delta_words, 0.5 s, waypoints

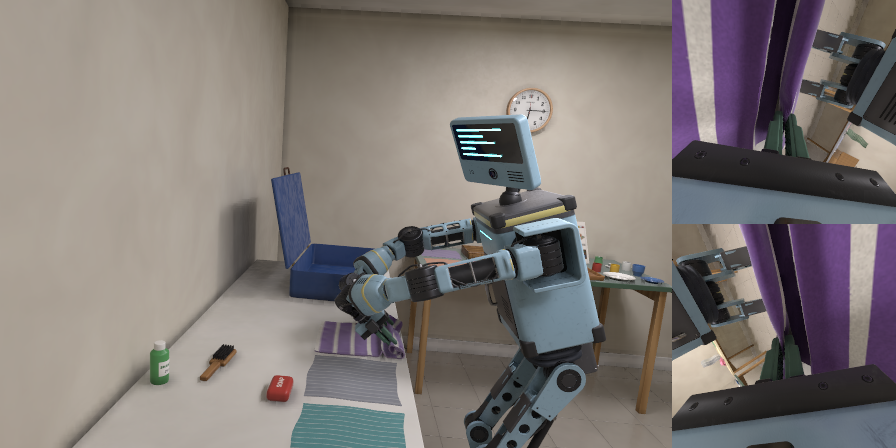R 237 627 1685, 74 67 -7, -67 74 6, 5. L 226 627 1507, 74 67 -5, 67 -74 -5, 6. Base. Camera 662, 1 16 99, 100 -6 0

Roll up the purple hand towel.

R right 21 near 1 tipright 4 close 5 L right 21 near 3 tipright 5 close 5 B500500500
